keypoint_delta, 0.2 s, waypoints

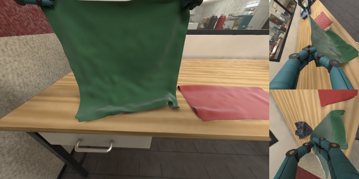R 142 -57 317, -20 85 48, -19 45 -87, 0, tips 0 -7 146, 12 4 147, -12 4 149. L -227 -58 324, 81 53 26, -19 65 -73, 0, tips 0 3 146, 12 -2 147, -12 -5 147. Base. Head 0 35. Camera 1060, 0 57 82, 100 0 0

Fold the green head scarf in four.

R500483481498500501497500501t500513494i500490495m500488495 L497483484502501492504495498t500496498i500503499m500505498
